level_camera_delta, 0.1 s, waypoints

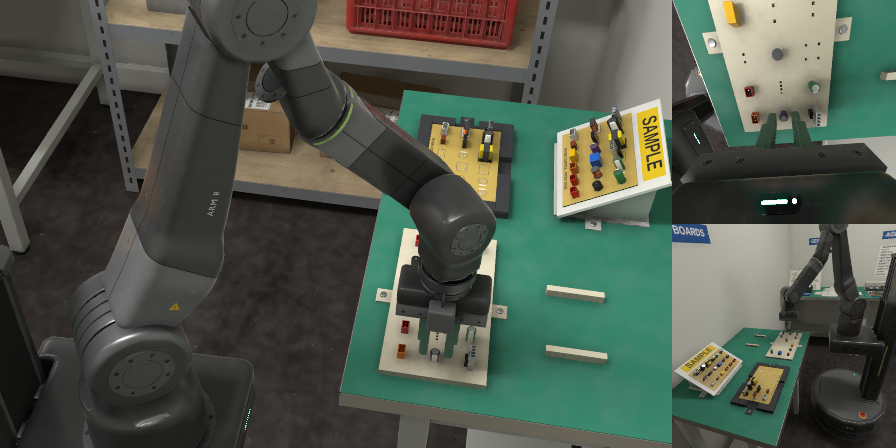R 141 931 743, 0 100 0, 98 0 -17, 21. Base. Camera 960, 1 69 72, 100 -1 0

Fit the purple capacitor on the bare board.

R501514499500500499500 B500500500
